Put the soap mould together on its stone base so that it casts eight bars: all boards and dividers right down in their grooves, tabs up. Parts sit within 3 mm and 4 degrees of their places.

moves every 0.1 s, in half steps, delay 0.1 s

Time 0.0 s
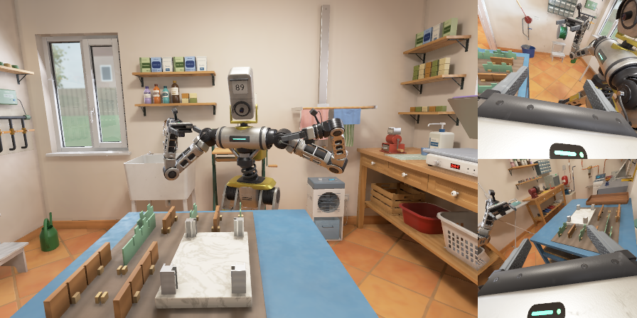C509 R440516565553517417416499446110e400577623 L549522533405520525526500597110e623559569

hold
Re491494522
Re479484555
Re472474577
Re474468579
Re478464575
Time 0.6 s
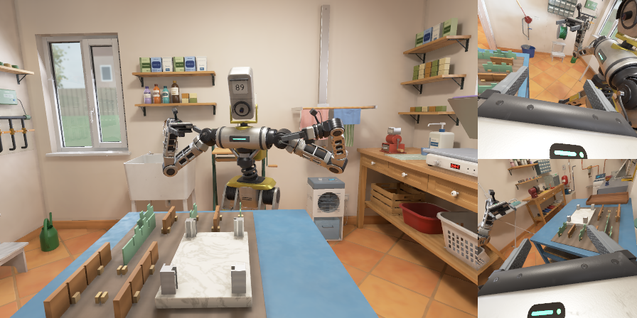C509 R440516565553517417416499446110e395572637 L549522533405520525526500597110e623559569

Re482460571
Re486458567
Re489456561
Re491458556
Re495458550
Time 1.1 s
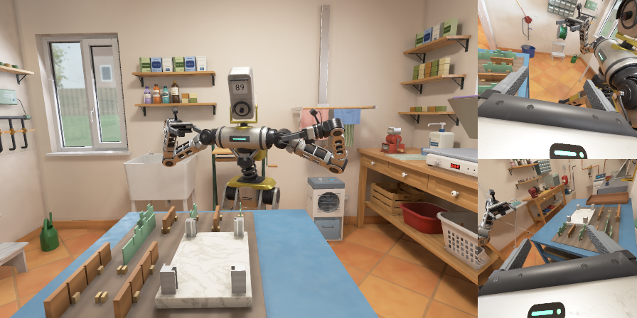C509 R440516565553517417416499446110e391560655 L549522533405520525526500597110e623559569

Re498464540
hold
hold
hold
B501500498
B506500489
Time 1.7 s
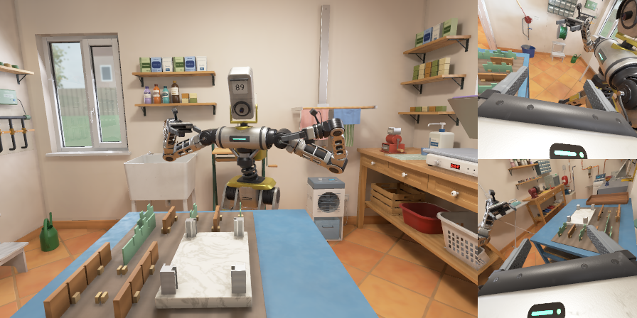C509 R440516565553517417416499446110e391555660 L549522533405520525526500597110e623559569

B513500477
R496502498 B521499463
B527499452
L496500498 B533498442
R500500500 B537498434
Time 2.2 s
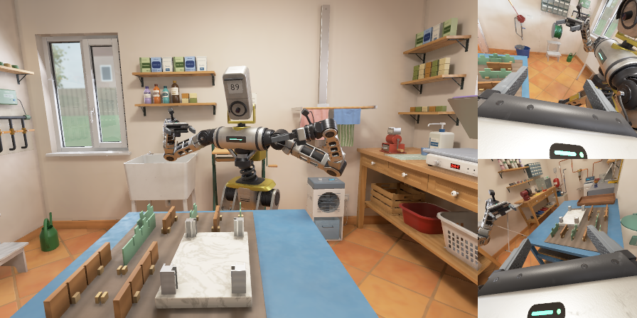C509 R429516565542517411410499457110e392556666 L533522521409520537537500593110e608559543

R498500500 B540497428
B542497425
B542497424
B541497426
B539497429
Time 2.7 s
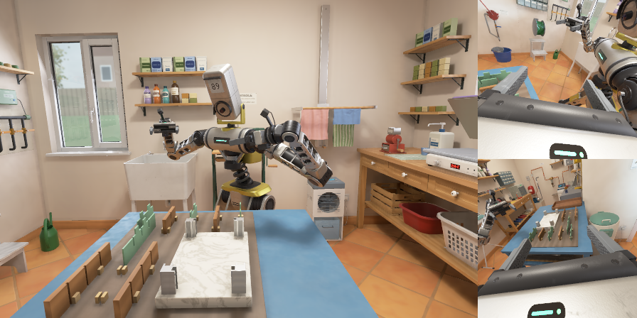C509 R404516571516517403401499484110e397556679 L492522500423520560561500579110e570559500

B536498435
B532499443
R502500500 B526499453
B520499465
B513500477
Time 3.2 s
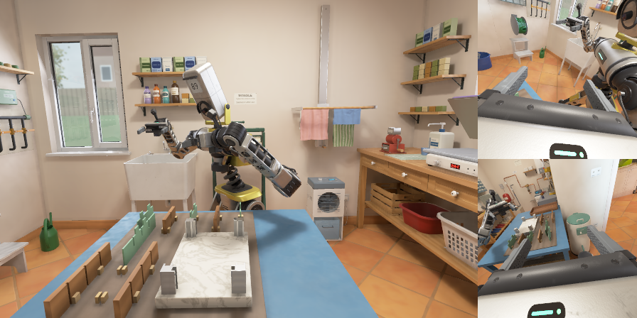C509 R387516580495517402400499505110e402556686 L457522492437520575577500564110e537559477

L504500500
R502500498
hold
hold
hold
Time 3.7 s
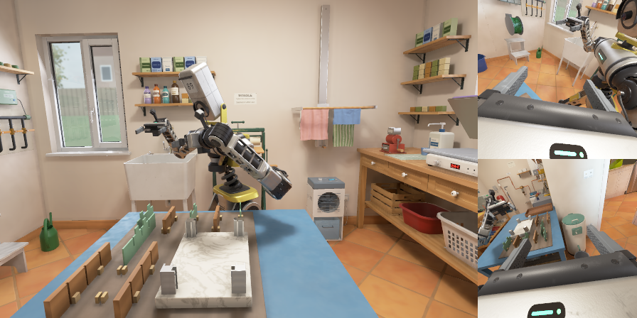C509 R385516581492517402400499508110e403556687 L453522491439520577578501562110e534559476

hold
L475506483498488498485
L450512465496474498470
L439516452496468496500
L435516446496464496484
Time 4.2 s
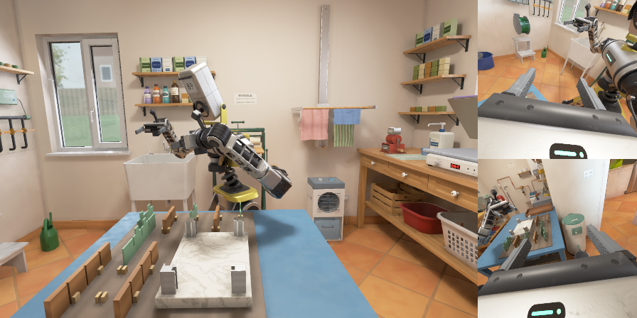C509 R385516581492517402400499508110e403556687 L446524487431522569571501571080e534557474

L435518442496462496500
L437518438496462496485
L441518437496462496500e508470492
L446518435498460494485e508468492
L452520433498460494500
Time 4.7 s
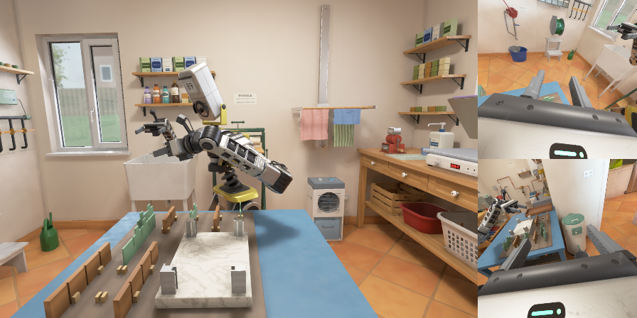C509 R385516581492517402400499508110e403556687 L430529471413528541543501590036e535550472

L454520429498462494500
L458518430498462494500
L464518430498462494500
L468520430498460494500
L472520430498460494500
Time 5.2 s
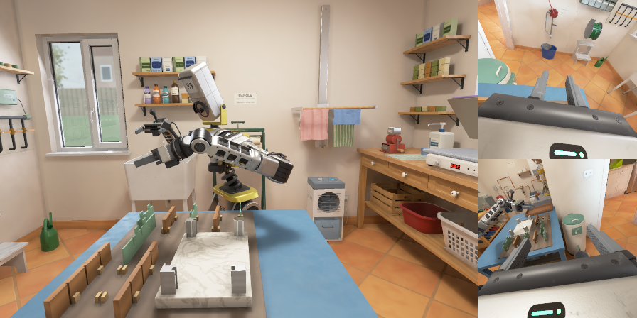C509 R385516581492517402400499508110e403556687 L418534452406533509509500600034e534540469

L476522431500462494500
L480522431500462494500
L484522431502462494500
L488522433502462494500
L492522435502462494500
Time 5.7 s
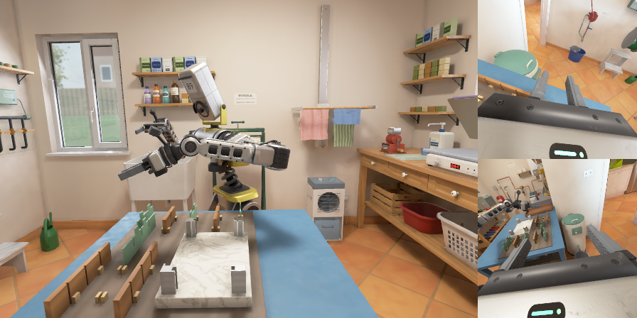C509 R385516581492517402400499508110e403556687 L413540434411539477475500597034e530528466

L494524438502462494500
L497524440502462496500
L501524444502462496500
L503524446502462496500
L505524448504462496500
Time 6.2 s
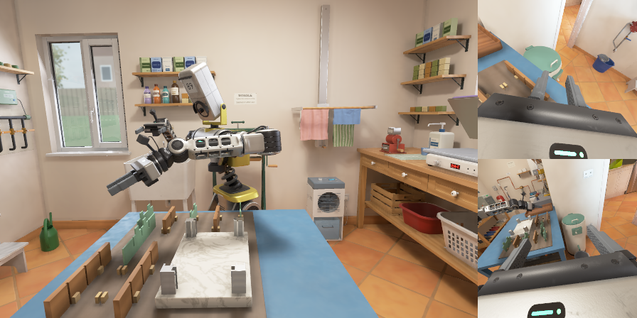C509 R385516581492517402400499508110e403556687 L412547417426544449443500582034e521516463

L507528452504462494500
L506528456504462496500
L508530460504462496500
L508530464506462496500
L508532468506462496500
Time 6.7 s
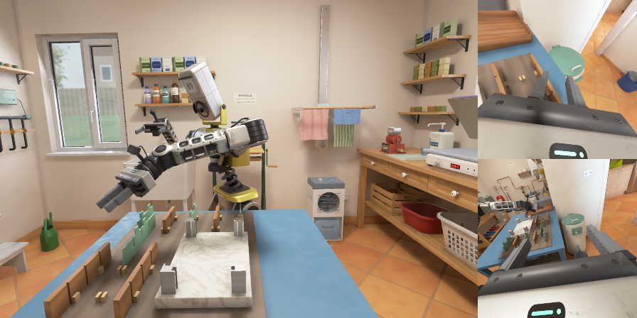C509 R385516581492517402400499508110e403556687 L414554405450549429418500558034e508509461

L506534472506462496500
L503538476506462498500e424476504
L499540480506462498500e413474509
L495542482504464498500e411492509
L489548485506464498500
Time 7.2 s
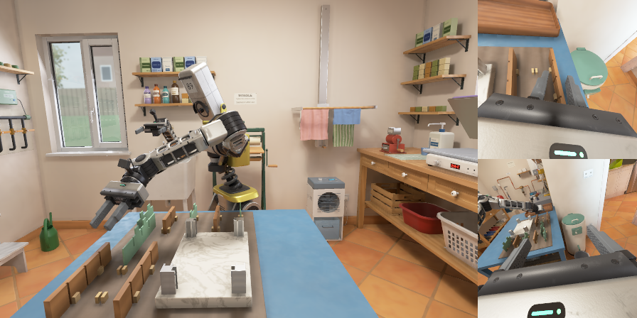C509 R385516581492517402400499508110e403556687 L414564398478554419403500526034e487505462

L479550489506466498500
L472550494506470498500e400518524
L478536499504482498500e418502529
L488514499500492500500e451492523
L496504500e479494511
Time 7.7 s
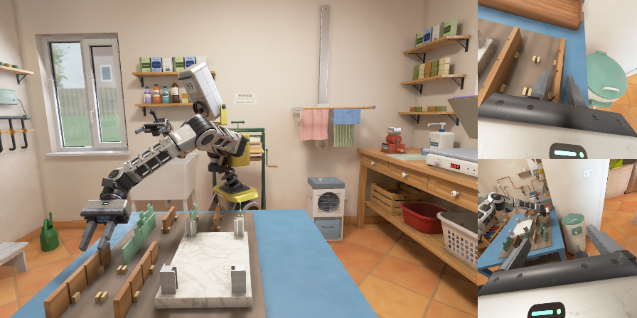C509 R385516581492517402400499508110e403556687 L409576396499557418400500501034e466508468

Le492498504
hold
hold
hold
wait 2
R500502500
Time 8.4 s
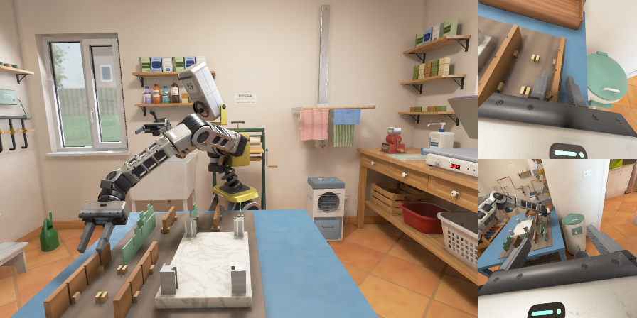C509 R385516581492517402400499508110e403556687 L409576396499557418400500501034e465507468

L500502500
R500504500 L500504500
R500506500e500506500 L500506500e500506500
R500508500e498506500 L500506500e500508500
R500506500e498506500 L500506500e500508500
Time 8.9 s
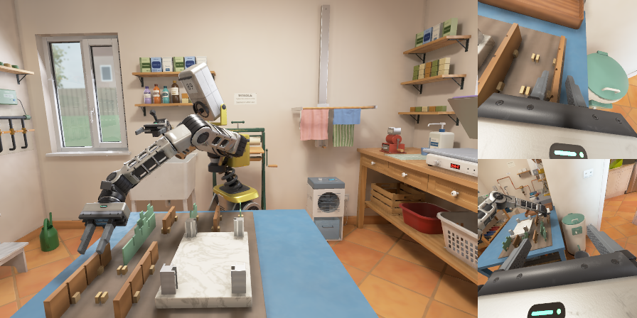C509 R385517581492517402400499508110e403557687 L409577396499557418400500501034e465509468

R500506500e500506500 L500508500e500508500
R500510500e500508500 L500510500e500510500
R500510500e500510500 L500510500e500510500
R500508500e500510500 L500508500e500510500
R500510500e500510500 L500510500e500510500
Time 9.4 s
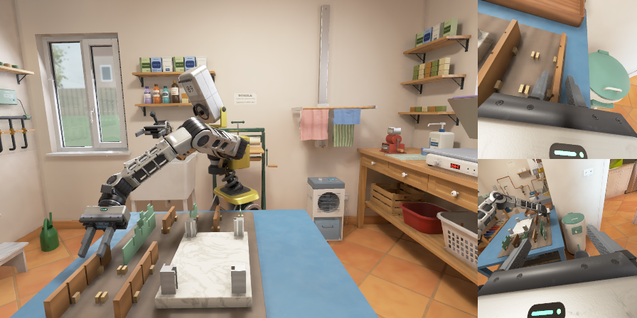C509 R385520581492517402400499508110e403559687 L408579396499557418400500501034e465511468

R500510500e500510500 L502512500e500510500
R500510500e500510500 L500510500e500510500
R500508500e500508500 L500508500e500510500
R500508500e500508500 L500508500e500510500
R500508500e500508500 L500508500
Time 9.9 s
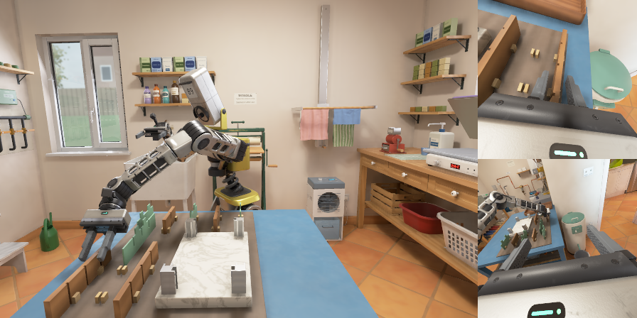C509 R385522581492517402400499508110e403562687 L409582396499557418400500501034e465513468

R500508500 L500506500
R500506500 L500506500
R500504500e500504500 Le498506500
R500504500 L500504500
hold
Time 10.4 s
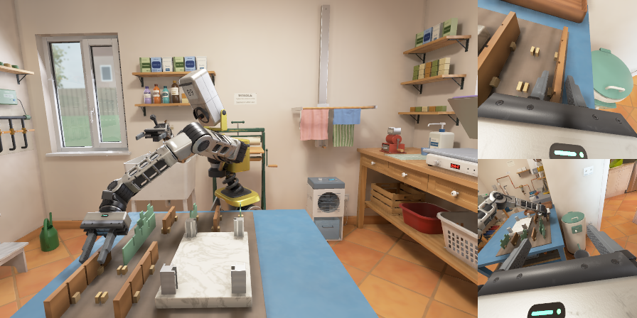C509 R385524581492517402400499508110e403563687 L409584396499557418400500501034e465515468

hold
hold
L498502500506498500500
L498502502512498501466
L498502502
L498500500504500500500
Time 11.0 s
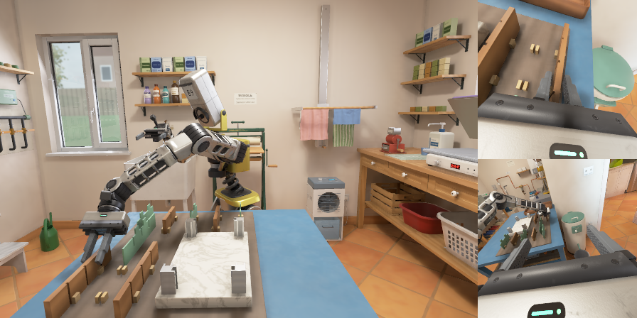C509 R385524581492517402400499508110e403563687 L408584397500561421400500500012e465515468

hold
hold
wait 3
L502502500
hold
hold
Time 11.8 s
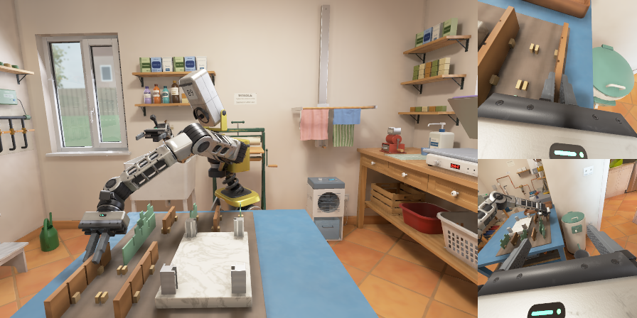C509 R385524581492517402400499508110e403563687 L408584397500561421400500500012e465515468

hold
R500496500 L500498500
R500484500e498482500 L502484500e496482502
R500468500e500468500 L502468500e496466502
R500462500e502462500 L500460500e496460502
R500470500e502470500 L500470500e496470500
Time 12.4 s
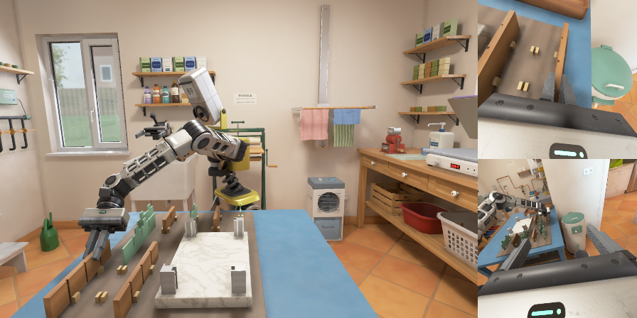C509 R385519581492517402400499508110e403557687 L409579396500562422400500500012e465509468

R500486500 L498486500
hold
hold
hold
hold
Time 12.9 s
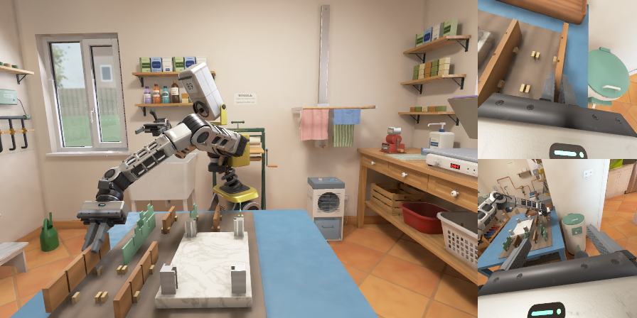C509 R385516581492517402400499508110e403556687 L408577396500562422400500500012e465507468

R500500500 L500476502e510492497
L506456502e526484493
L531448510e549470489
L559454519498500500500e571456490
L579462526e589456491
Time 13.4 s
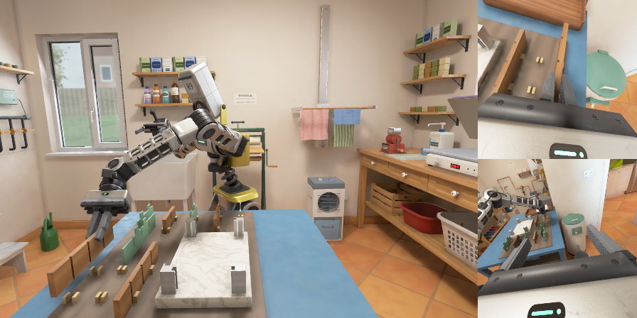C509 R385516581492517402400499508110e403556687 L415567399500562421400500500012e475501466

L589472529e599468492
L594480529
L596486531
L598488532
L596490531
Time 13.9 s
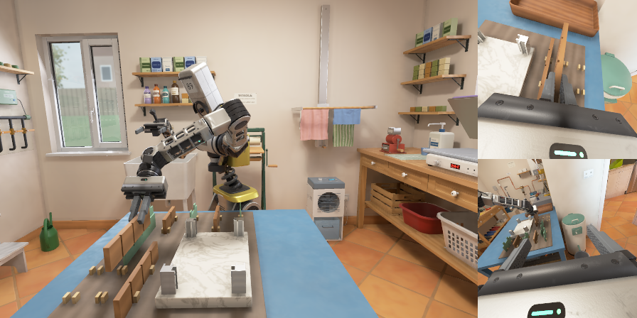C509 R385516581492517402400499508110e403556687 L439561407499561421400499500012e504497465

L590494531498500500500
L583498529e591522517
L571502524e569510522
L557506517e551504521
L535510510e527504512
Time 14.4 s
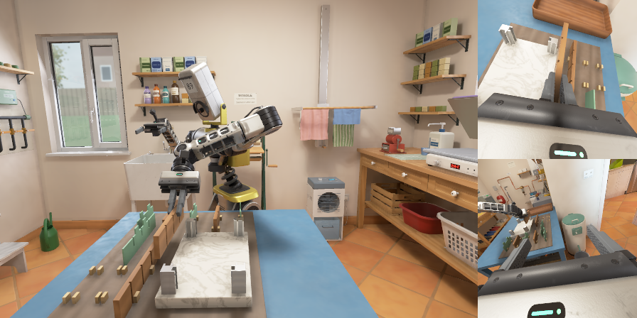C509 R385516581492517402400499508110e403556687 L459561414499561421400499501012e527502470

L516510505
L504508502
hold
L500500498
hold
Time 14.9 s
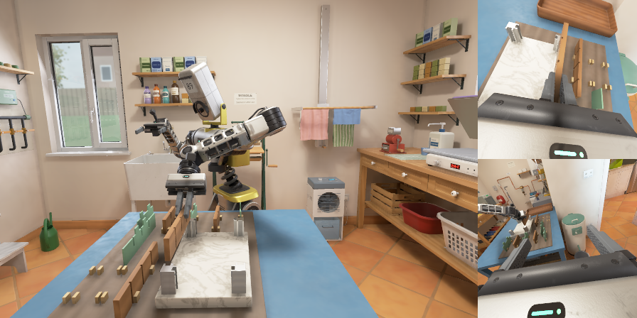C509 R385516581492517402400499508110e403556687 L461562415499561421400499500012e528502470

hold
hold
hold
hold
L500498500
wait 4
L500502500500500498500
L500506500
L500510500
L500510500
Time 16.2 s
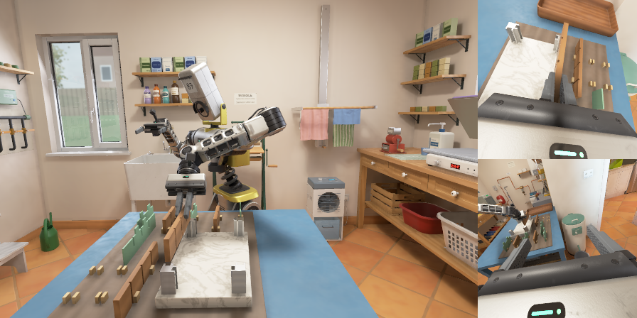C509 R385516581492517402400499508110e403556687 L461563415500561421400500500012e527503470

L500510500
L500510500
L500510500
L500510500
L500510500
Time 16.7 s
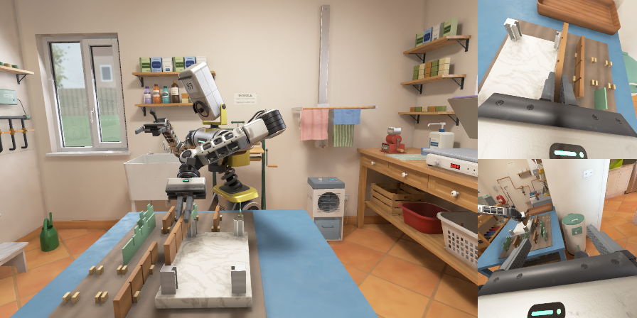C509 R385516581492517402400499508110e403556687 L461566414500561421400500500012e527505469

L500510500
L500510500
L500510500
L500510500
L500510500
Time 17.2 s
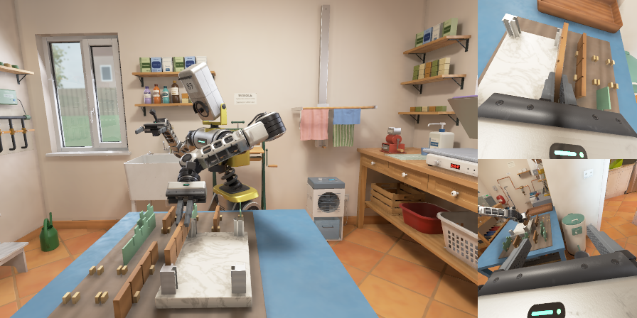C509 R385516581492517402400499508110e403556687 L461569414500561421400500500012e527507468

L500510502
L500510502
L500512500
L500512500
L500510500
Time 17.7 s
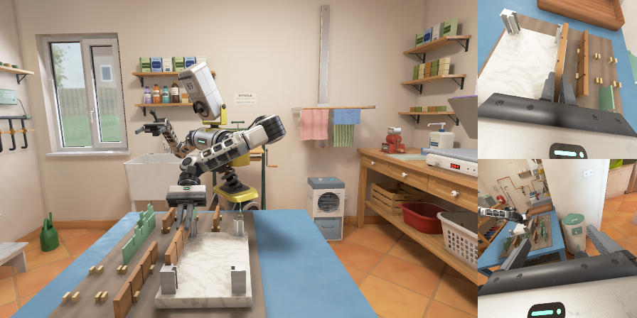C509 R385516581492517402400499508110e403556687 L461572414500561421400500500012e527510467

L500510500e496502498
L500510500
L500510500
L500510500
L500510500
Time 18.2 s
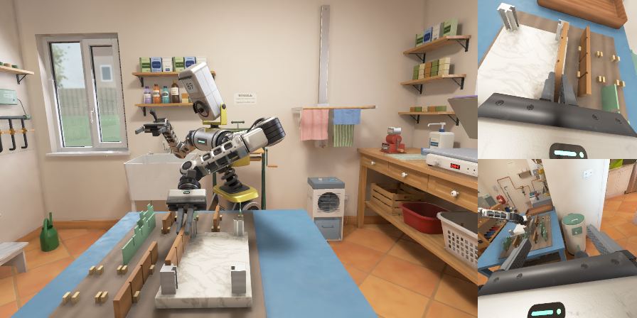C509 R385516581492517402400499508110e403556687 L461575414500561421400500500012e526511466

L500510500
L500508500
hold
hold
hold
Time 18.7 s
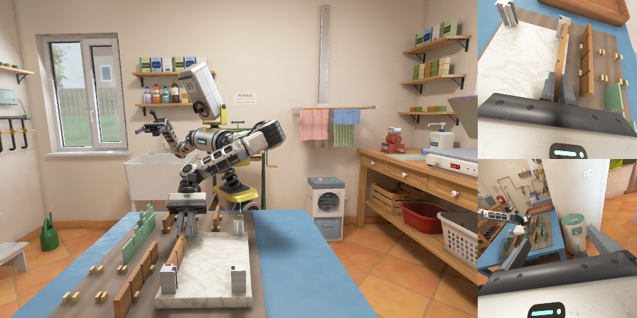C509 R385516581492517402400499508110e403556687 L461577414500561421400500500012e526513466

L500500500500500500523
hold
hold
hold
L500490500
L500468500
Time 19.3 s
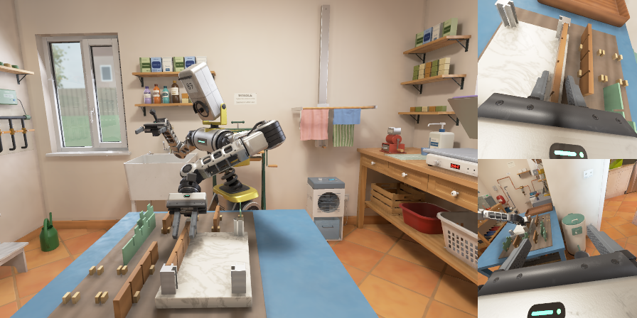C509 R385516581492517402400499508110e403556687 L461576414500561421400500500035e526512466

L491454489
L476458469e480492495
L463476448e455476489
L452494435e425460486
L446508433498500500500e413466485
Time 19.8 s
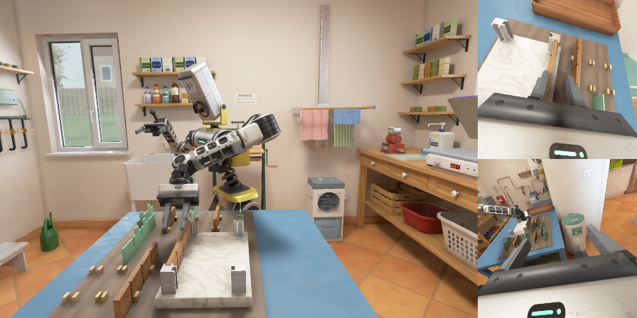C509 R385516581492517402400499508110e403556687 L454568404500561421400501500035e518505465

L446518433
L449524437498502502500
L459524448
L470522462
L483516479
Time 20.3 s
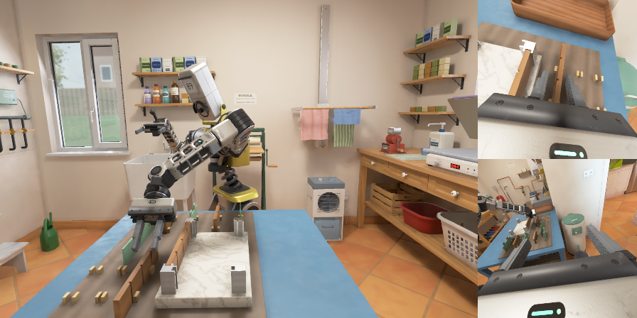C509 R385516581492517402400499508110e403556687 L442574389500560420400500501035e498505462

L493510490
L498504496
hold
hold
L502514492
L501528486
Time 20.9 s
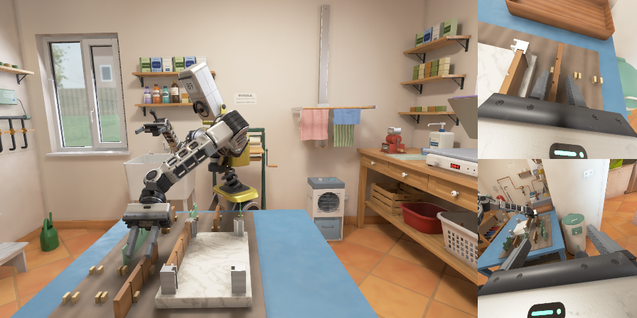C509 R385516581492517402400499508110e403556687 L441576388499560420400500501035e495506461

L499536488
L498534496
L500524500
L500514500
L500506500
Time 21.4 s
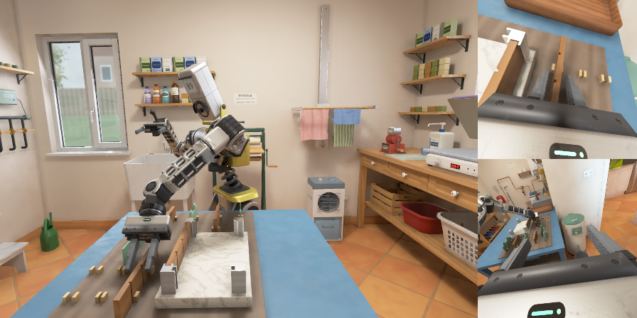C509 R385516581492517402400499508110e403556687 L441584386499560420400500501035e492509460

hold
hold
L500502500500500500466
hold
hold
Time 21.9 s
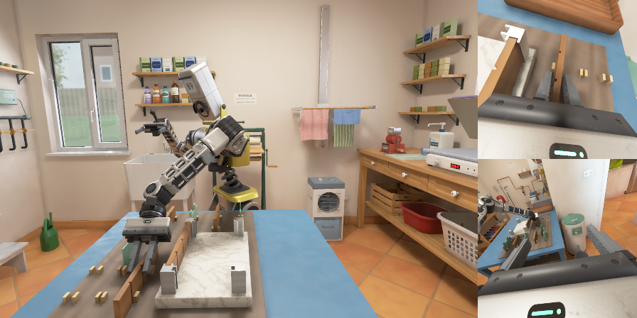C509 R385516581492517402400499508110e403556687 L441584386499560420400500501012e492510460

hold
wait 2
L500478500
L500454504500502500500
L497436520500512500500
L496430538500524500500
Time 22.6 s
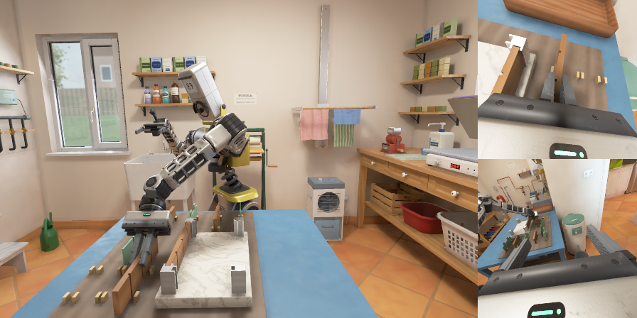C509 R385516581492517402400499508110e403556687 L441576388496560420400500505012e497506461

L495432552500532500500
L495438560500534500500
L494444564500534500500e585502519
L494446568500536500500e581510521
L494448572500536500500e571500526
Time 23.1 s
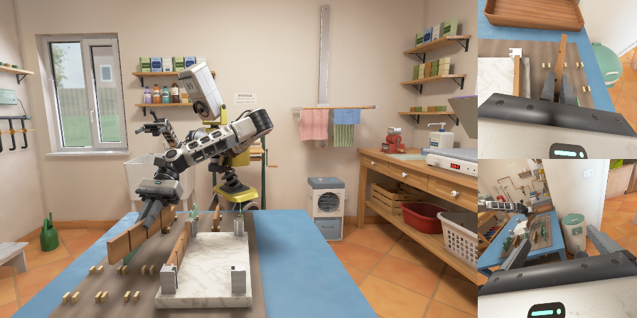C509 R385516581492517402400499508110e403556687 L440560404472560425406500535012e521505466

L496450574500536500500e558480533
L498452576500536498500e550462541
L501452580500534500500e545450549
L505454580500534500500e541444556
L505456580500534500500e537444562
